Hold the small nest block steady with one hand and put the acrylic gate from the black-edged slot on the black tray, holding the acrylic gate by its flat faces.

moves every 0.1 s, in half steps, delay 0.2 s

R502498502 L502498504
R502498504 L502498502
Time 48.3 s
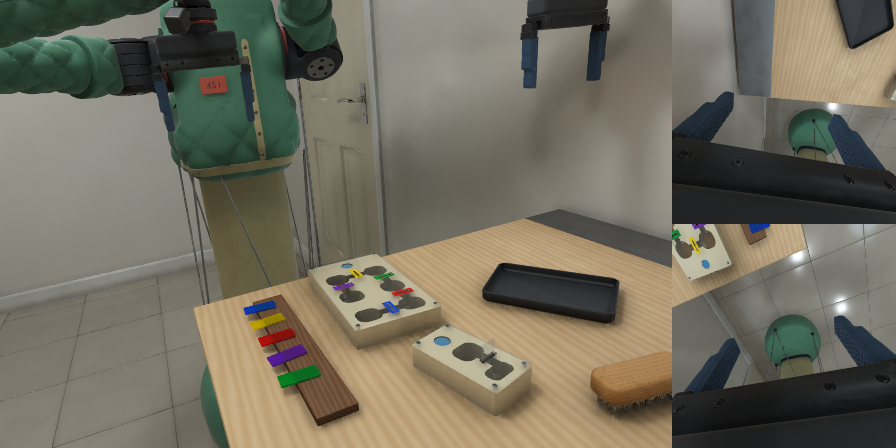C519 R451520427500600500403500474110e326481425 L591518439500600500403500474110e485405480

Re504504498 L502500502e511512485
Re504500498 Le513506483
R502498502e504496498 Le516500481
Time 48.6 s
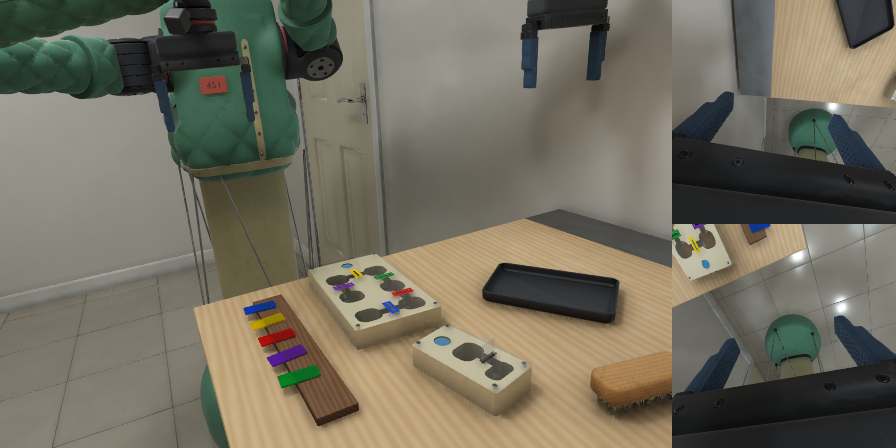C519 R451520427500600500403500474110e326481425 L591518439500600500403500474110e485405480

Re502494498 Le516498479
Re502492498 Le518496479
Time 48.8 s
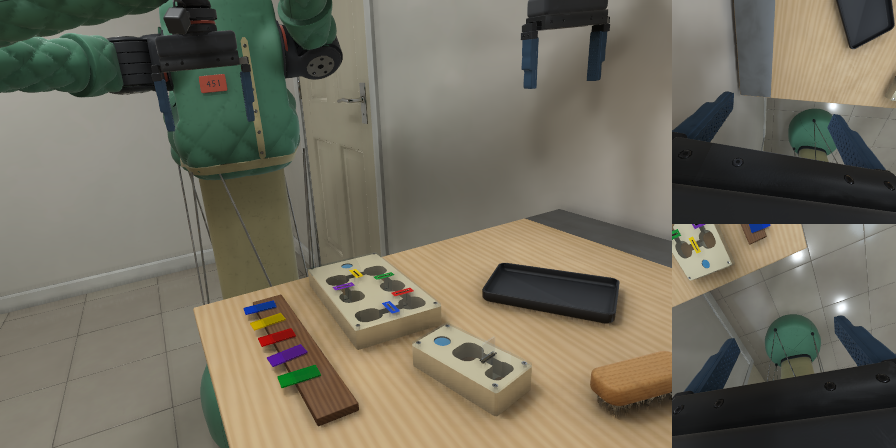C519 R451520427500600500403500474110e326481425 L591518439500600500403500474110e486404479

Re502490498 Le518494477
Re502490498 Le518492475
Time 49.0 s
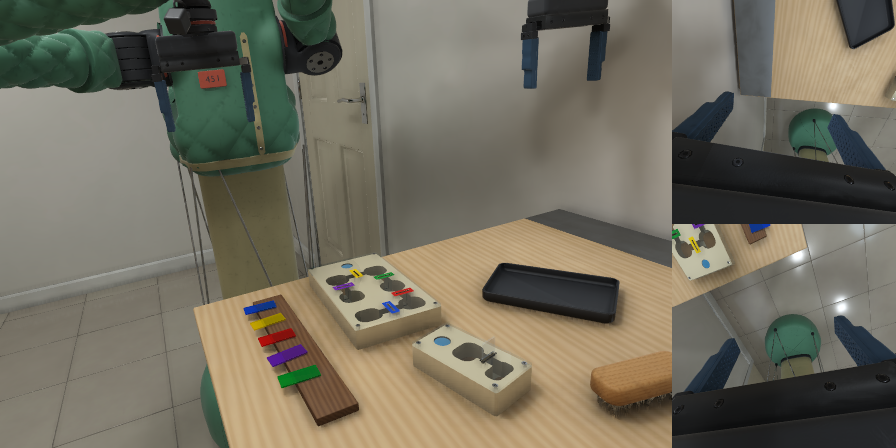C519 R451520427500600500403500474110e326479425 L591518439500600500403500474110e486402478

Re502486498 Le520490476
Re502486498 Le520492478
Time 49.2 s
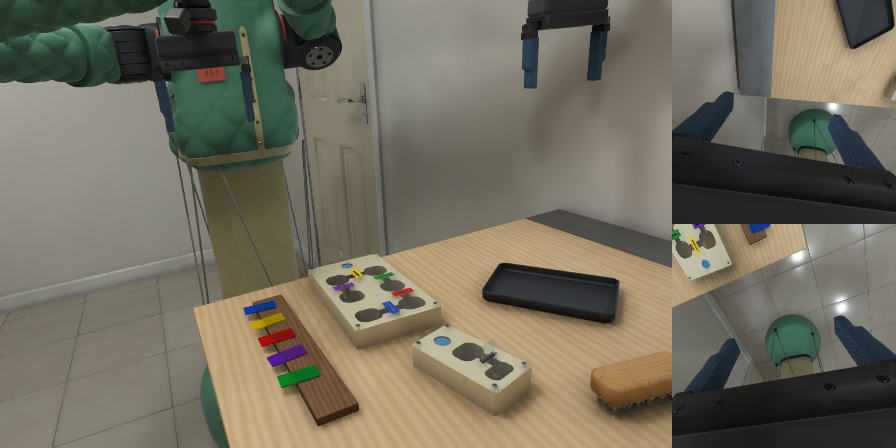C519 R451520427500600500403500474110e326477425 L591518439500600500403500474110e488399477

Re504488498 Le518494477
Re504490498 Le518496477
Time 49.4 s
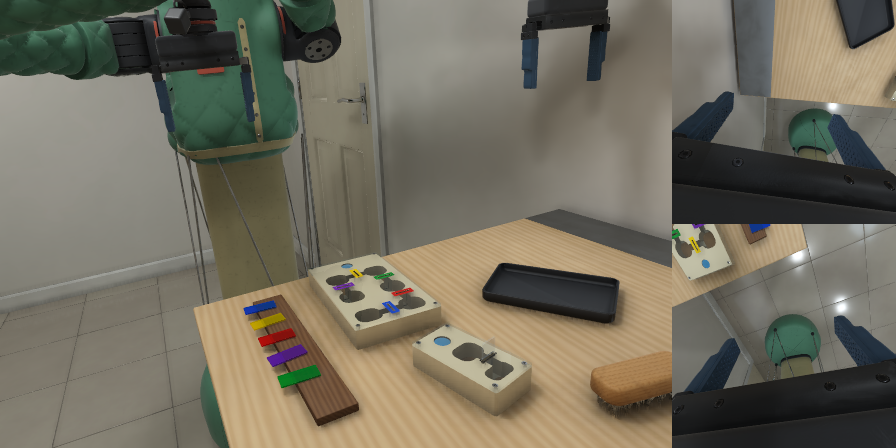C519 R451520427500600500403500474110e326475425 L591518439500600500403500474110e489396476

Re504490498 Le518498479
Re504490498 Le516500481
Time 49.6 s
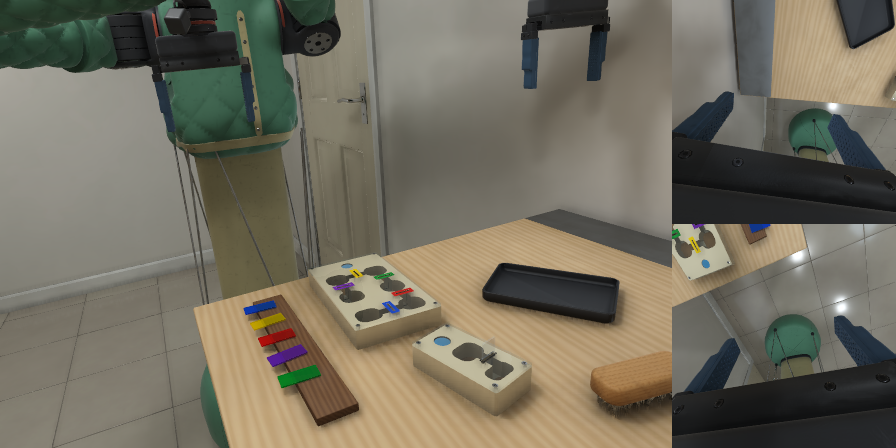C519 R451520427500600500403500474110e325472425 L591518439500600500403500474110e491393474

Re504494498 L502496504e513502483
Re504498498 Le511506483
